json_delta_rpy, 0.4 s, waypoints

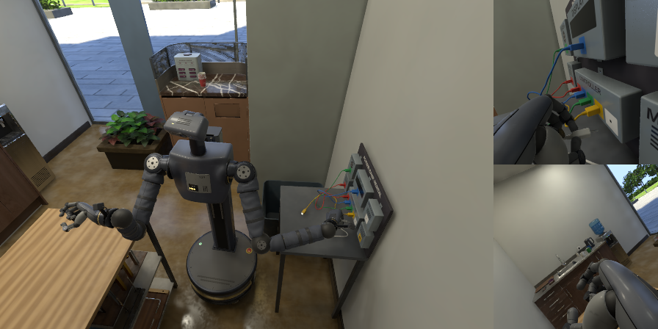R 506 -374 450, 63 -76 -16, -73 -65 23, 17, tips 17 24 106, 17 69 107, 6 43 74, -10 41 66, -21 39 60. L 42 734 78, -32 51 -80, 94 4 -35, 1, tips 16 -34 106, 18 -56 109, 7 -45 63, -10 -43 56, -22 -42 51. Base. Camera 932 411 1142, -76 -16 -63, -18 98 -3

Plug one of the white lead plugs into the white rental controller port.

{"right": {"position": {"x": 0.0, "y": -0.5, "z": -0.2}, "thumb": {"thumb_x": -0.6, "thumb_y": 0.7, "thumb_z": -0.5}, "index": {"index_x": -0.6, "index_y": 0.4, "index_z": 0.0}, "middle": {"middle_x": 0.0, "middle_y": 0.0, "middle_z": -0.1}, "ring": {"ring_x": 0.0, "ring_y": 0.0, "ring_z": -0.2}, "little": {"little_x": 0.2, "little_y": -0.1, "little_z": 0.1}}, "left": {"position": {"x": -1.6, "y": 1.1, "z": 0.4}, "rotation": {"roll": 0.1, "pitch": 0.1, "yaw": 1.3}, "grip": 0.00, "thumb": {"thumb_x": 1.0, "thumb_y": -3.9, "thumb_z": -2.4}, "index": {"index_x": 2.0, "index_y": 7.6, "index_z": -4.5}, "middle": {"middle_x": 0.0, "middle_y": 0.0, "middle_z": -0.1}, "ring": {"ring_x": -0.1, "ring_y": 0.1, "ring_z": 0.1}, "little": {"little_x": 0.5, "little_y": 0.4, "little_z": 0.3}}}
